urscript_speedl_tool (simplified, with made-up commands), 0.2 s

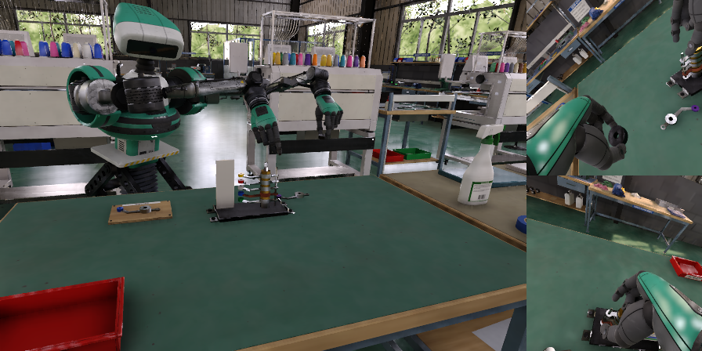R 52 237 991, 33 94 3, 6 0 -100, 26, tips 15 19 125, 15 75 125, 6 44 74, -10 40 66, -22 39 60. L 217 225 1152, 0 100 0, -34 0 94, 15, tips 15 -26 124, 15 -67 125, 7 -45 63, -10 -43 56, -22 -42 51. Base. Camera 428, 1 31 95, 100 -3 0

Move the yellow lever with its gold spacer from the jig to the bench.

right: speedl(in_tool([-0.124, 0.107, -0.029, -0.01, 0.05, -0.01]), a=5)
right: rq_move(187)
right: set_thumb([0.000, 0.000, 0.000])
right: set_index([0.000, 0.000, 0.000])
right: set_middle([0.000, 0.000, 0.000])
right: set_ring([0.000, 0.000, 0.000])
right: set_little([0.000, 0.000, 0.000])
left: speedl(in_tool([0.000, 0.000, 0.000, 0.00, 0.00, 0.00]), a=5)
left: rq_move(255)
left: set_thumb([0.000, 0.000, 0.000])
left: set_index([0.000, 0.000, 0.000])
left: set_middle([0.000, 0.000, 0.000])
left: set_ring([0.000, 0.000, 0.000])
left: set_little([0.000, 0.000, 0.000])
set_base([0.000, 0.000, 0.00])
